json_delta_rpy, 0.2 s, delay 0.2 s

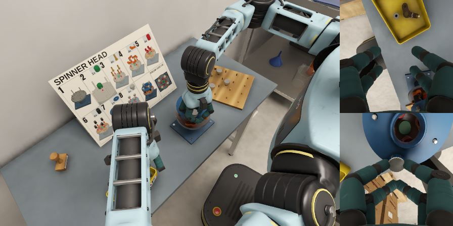R 353 60 160, -7 4 -100, -59 -81 1, 17, tips 19 -16 129, 19 17 130, -19 4 127, -19 -4 127. L 386 276 175, 0 0 -100, 91 -42 0, 46, tips 19 31 131, 19 -31 131, -19 -32 131, -19 31 131. Base. Camera 184 406 739, 36 -44 -82, -82 -57 -5

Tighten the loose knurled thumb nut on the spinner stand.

{"right": {"position": {"x": 8.2, "y": -0.4, "z": -0.1}, "rotation": {"roll": -0.2, "pitch": 0.3, "yaw": -24.9}, "grip": 0.02}}
